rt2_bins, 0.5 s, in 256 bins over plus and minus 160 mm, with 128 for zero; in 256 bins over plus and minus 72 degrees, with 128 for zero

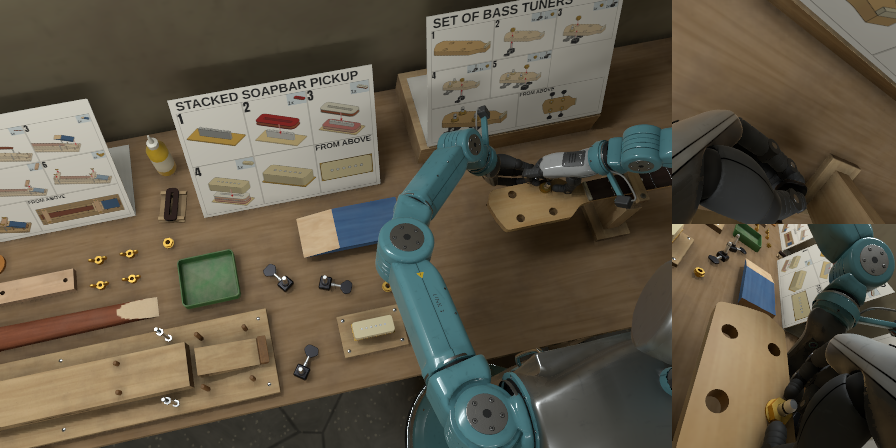R 475 -85 154, 1 2 -100, 47 88 2, 14, tips 17 27 107, 17 68 107, 6 43 74. L 520 -82 131, -25 -96 -12, -2 -12 99, 0, tips 15 -39 124, 23 -54 125, 6 -53 126. Base. Camera 57 444 1273, 36 -7 -93, -21 -98 0

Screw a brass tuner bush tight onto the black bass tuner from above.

0 128 129 128 128 128 194 216 128 128 128 128 128 128 128 128 128 128 128 128 128 128 128 255 128 128 128 128 128 128 128 128 128 128 128 128
